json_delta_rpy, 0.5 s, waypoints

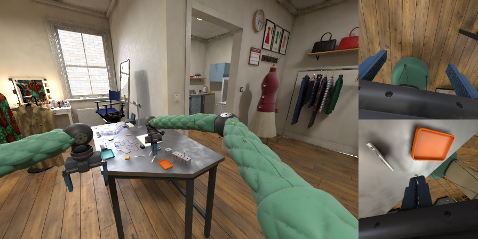R 885 -282 73, -47 10 -88, -76 -54 35, 4. L 713 55 132, 0 0 -100, 0 -100 0, 110. Camera 147 -46 535, 83 -47 -29, -49 -87 1

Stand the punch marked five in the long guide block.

{"right": {"position": {"x": -10.2, "y": -117.7, "z": 46.8}, "rotation": {"roll": -27.5, "pitch": -12.4, "yaw": -19.6}, "grip": 0.00}, "left": {"position": {"x": 0.2, "y": 0.3, "z": 0.1}}}
